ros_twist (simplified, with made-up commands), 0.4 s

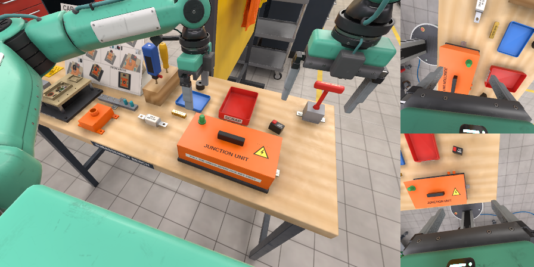R 491 -100 290, 0 0 -100, 0 -100 0, 110. L 538 173 202, -5 -6 -100, 100 -3 -5, 110. Base. Camera 129 25 547, 60 21 -77, 32 -95 0

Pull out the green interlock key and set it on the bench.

right_twist: {linear: {x: 0.000, y: -0.001, z: 0.000}, angular: {x: 0.00, y: 0.00, z: 0.00}}
right_gripper: {position: 0.110}
left_twist: {linear: {x: 0.016, y: -0.024, z: 0.008}, angular: {x: 0.13, y: -0.12, z: -0.08}}
left_gripper: {position: 0.110}
cmd_vel: {linear: {x: 0.000, y: 0.000}, angular: {z: 0.000}}
